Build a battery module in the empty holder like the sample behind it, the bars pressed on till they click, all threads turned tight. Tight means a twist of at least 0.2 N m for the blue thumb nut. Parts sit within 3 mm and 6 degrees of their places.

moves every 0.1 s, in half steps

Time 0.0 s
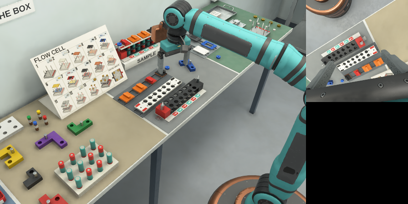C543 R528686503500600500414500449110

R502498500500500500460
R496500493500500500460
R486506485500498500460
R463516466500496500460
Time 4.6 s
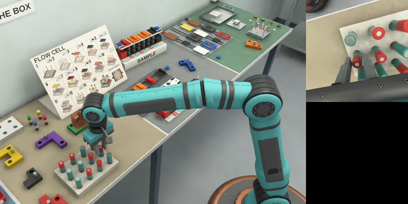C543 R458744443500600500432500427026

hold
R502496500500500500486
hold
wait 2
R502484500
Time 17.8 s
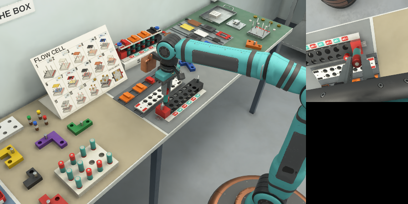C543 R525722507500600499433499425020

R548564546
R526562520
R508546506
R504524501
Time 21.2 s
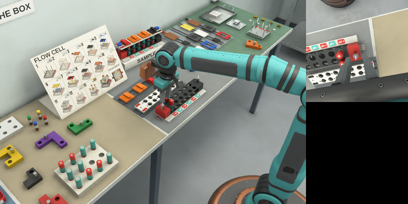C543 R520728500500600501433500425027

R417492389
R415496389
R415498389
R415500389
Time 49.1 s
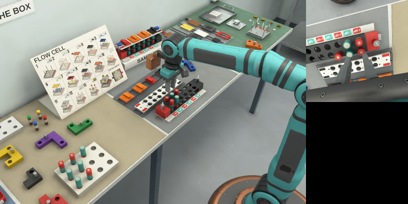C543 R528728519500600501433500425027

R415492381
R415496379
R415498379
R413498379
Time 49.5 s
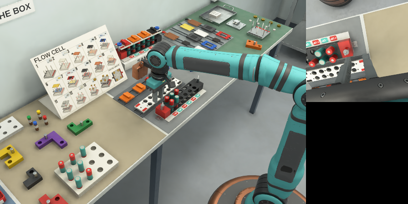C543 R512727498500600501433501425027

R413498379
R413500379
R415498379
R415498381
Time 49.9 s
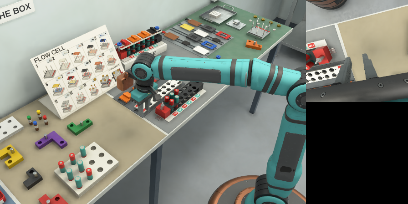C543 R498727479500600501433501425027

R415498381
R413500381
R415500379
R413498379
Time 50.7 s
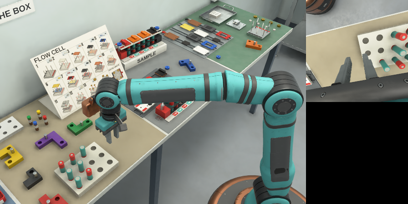C543 R469727440500600501433500425027

R415502381
R415508381
R424516391
R437528411
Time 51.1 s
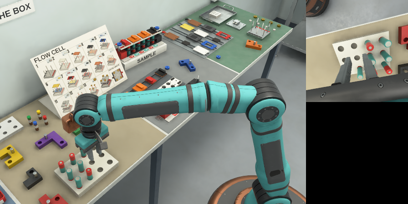C543 R455729422500600501433500425027

R458532438
R477528465
R492518483
R499508494
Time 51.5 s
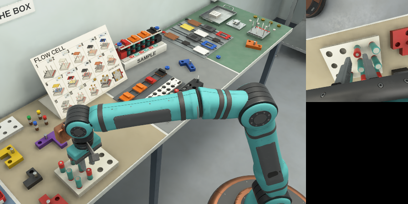C543 R450733416500600500433500425027

hold
hold
hold
R502520500
R504542499
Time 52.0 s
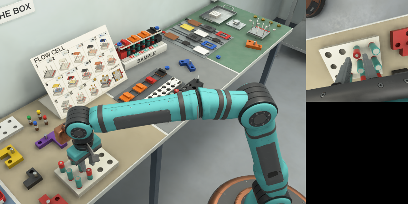C543 R450735416500600500433500425027

R502556500
R502552500
R504534499
hold
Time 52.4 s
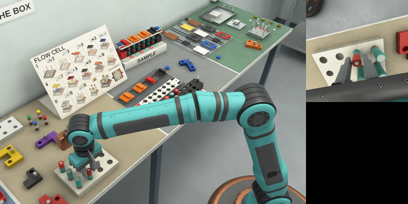C543 R450743416500600500433500425027

R504504499
hold
hold
hold
R502496500500500500486
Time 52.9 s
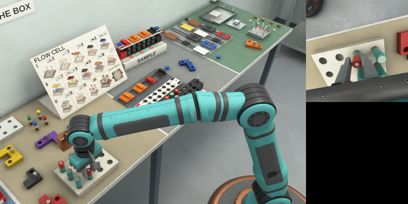C543 R450744416500600500433500425027

hold
hold
hold
R502484500
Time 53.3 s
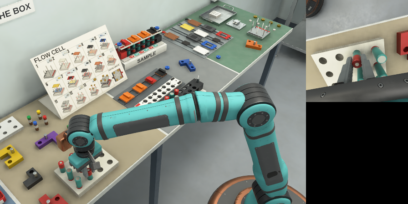C543 R450744416500600500433500425020

R502458500500500500492
R507426504
R516396515
R531384534
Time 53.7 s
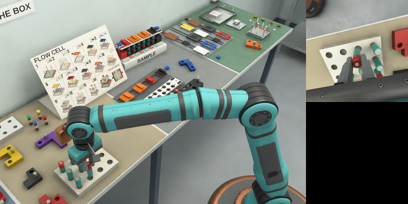C543 R451733417500600500433500425020

R552392559
R570418582
R584444599
R592468607
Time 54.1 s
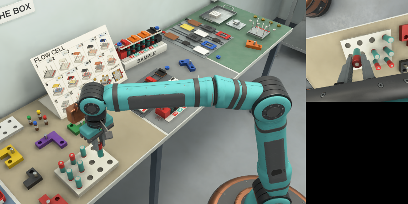C543 R462720430500600500433500425020

R595484610
R596492612
R596496612
R596498612
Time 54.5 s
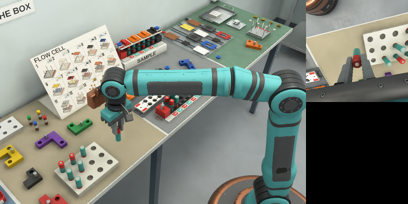C543 R477719448500600500433499425020

R596498612
R596496612
R596496612
R598496612
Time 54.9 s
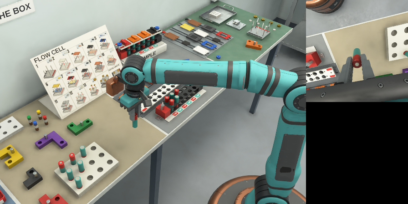C543 R493719466500600499433499425020

R598498612
R598496612
R596496612
R596496614
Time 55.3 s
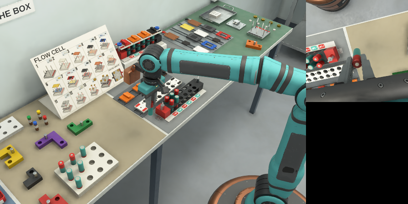C543 R506719482500600499433499425020

R596496614
R596498614
R596498612
R596500612
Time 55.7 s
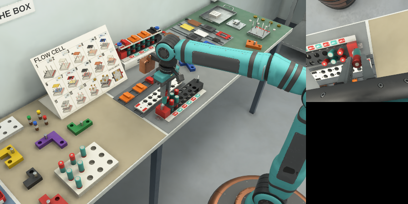C543 R522719501499600499433499426020

R596502612
R593512611
R591528609
R575548589
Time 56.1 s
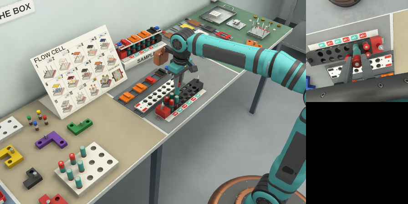C543 R538722521499600499433499426020

R552564559
R526564531
R509550512
R503528503
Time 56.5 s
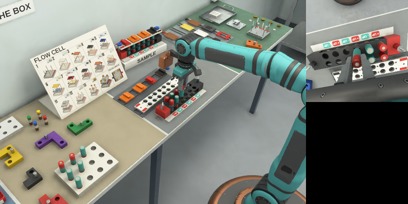C543 R543732526500600500433500425020

hold
hold
hold
R501502498
R501506498
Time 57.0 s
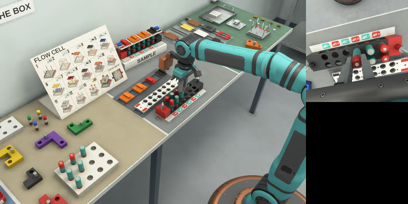C543 R543733526500600500433500425020

R501510498
R501514498
R501530498
R501546498
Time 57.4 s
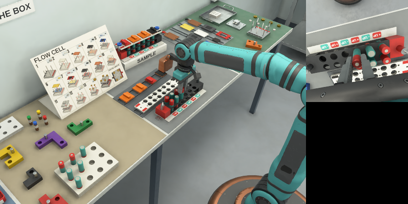C543 R543737526500600500433500425020

R502550500
R502542500
R502526500
hold
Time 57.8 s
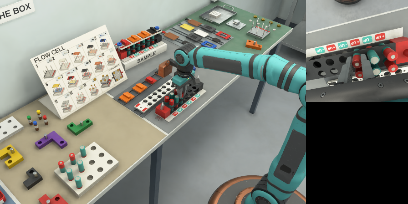C543 R543744526500600500433500425020

hold
hold
R501498498500500500510
R501498498500500500507
hold
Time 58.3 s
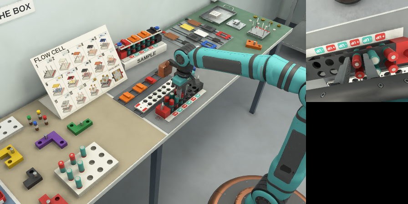C543 R543744526500600500433500425026

R502498500
R502494500
R502474500
R499448496
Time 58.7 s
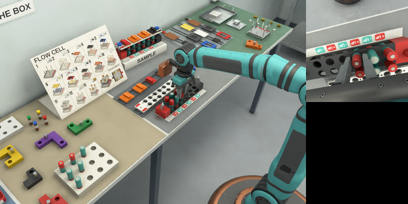C543 R543742526500600500433500425027

R481420482
R458410463
R429422439
R409446422
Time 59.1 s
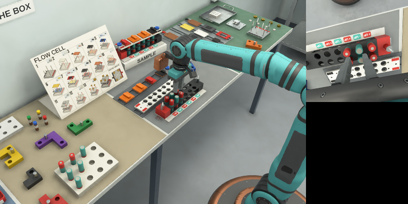C543 R536729520500600500433500425027

R396472410
R390486406
R390494404
R388498404
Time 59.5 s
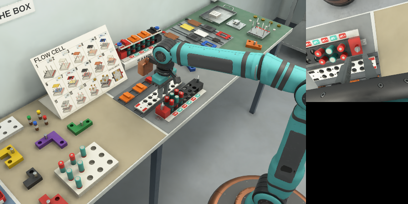C543 R520727507500600501433501425027

R388498404
R387498402
R387500402
R387498402
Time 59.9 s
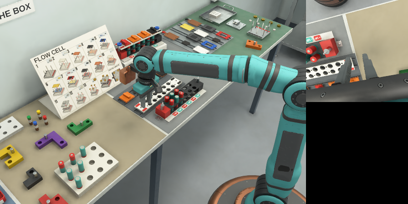C543 R499727490501600501433501425027

R388498404
R388498404
R390498404
R388500404
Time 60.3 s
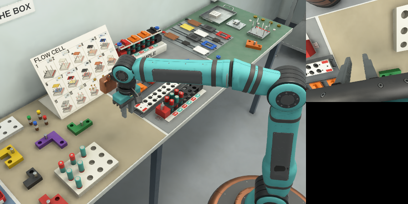C543 R480727475500600501433501425027

R388498404
R388498404
R390498404
R390500404
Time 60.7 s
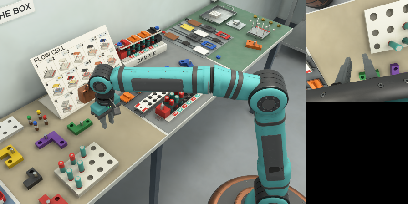C543 R464727461500600500433501425027

R390504406
R393510409
R409522422
R429532437
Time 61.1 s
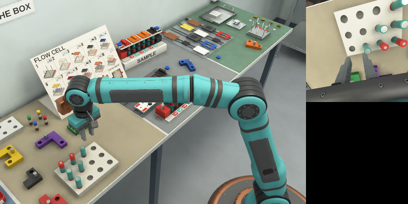C543 R444729445500600500433501425027

R457530461
R480522478
R494512491
hold
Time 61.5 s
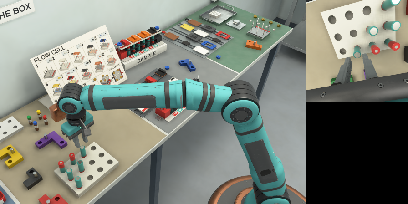C543 R440733442500600500433500425027

hold
hold
hold
R502520500
R502542500
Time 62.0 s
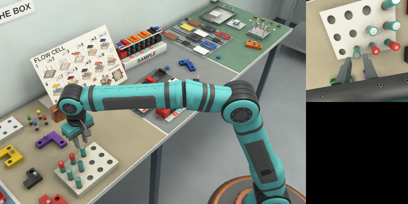C543 R440735442500600500433500425027

R502556500
R502554500
R504534501
hold
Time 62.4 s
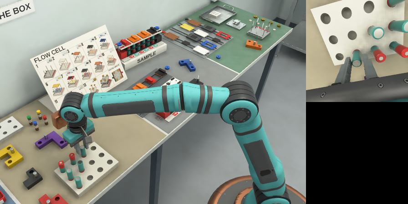C543 R440744442500600500433500425027

hold
R502498500
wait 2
R502496500500500500486
hold
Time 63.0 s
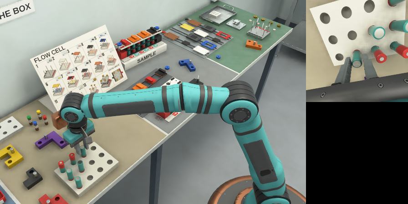C543 R440744442500600500433500425025

hold
hold
R504484499
R504460499500500500492
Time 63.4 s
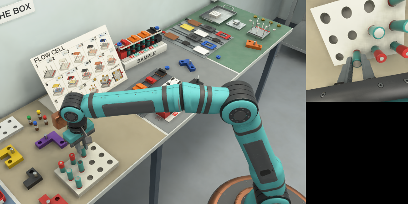C543 R440743442500600500433500425020

R507426502
R515396511
R534386529
R558392552
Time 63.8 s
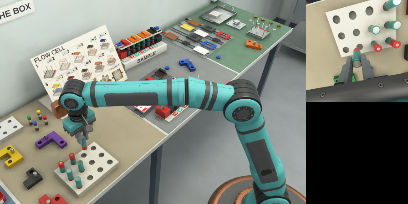C543 R443728444500600500433500425020

R579416571
R593444584
R601466593
R606484595
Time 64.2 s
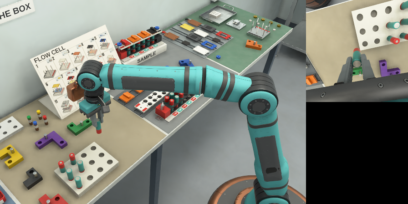C543 R457719458500600500433500426020

R607492599
R609496599
R607496599
R608496597
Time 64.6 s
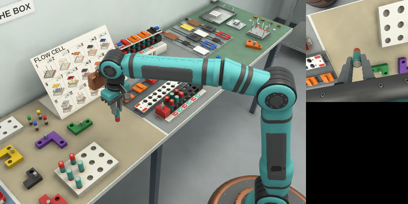C543 R472719472500600499433500425020

R608496597
R609496599
R607498599
R607496599
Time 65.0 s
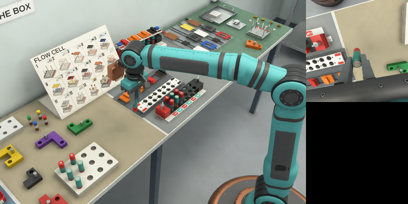C543 R492719490500600499433500425020

R607498599
R609496599
R609496599
R608496597
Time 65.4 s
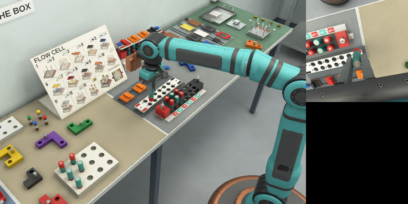C543 R509719506500600499433499425020

R606496597
R606498597
R607500599
R609502599
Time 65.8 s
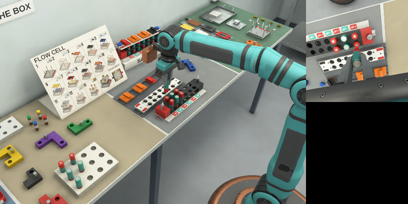C543 R526719522500600499433499425020

R606514597
R601530593
R583548576
R554564551
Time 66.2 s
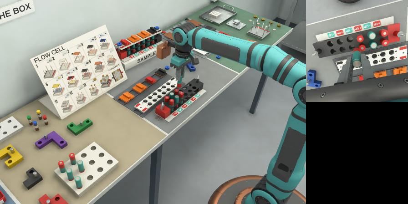C543 R542725536500600499433499426020

R527562524
R510548508
R504526501
R502510500
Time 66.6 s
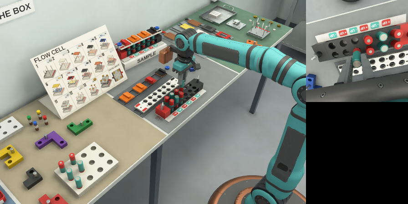C543 R544732538500600500433500425020

hold
hold
hold
R500502498
R500506498
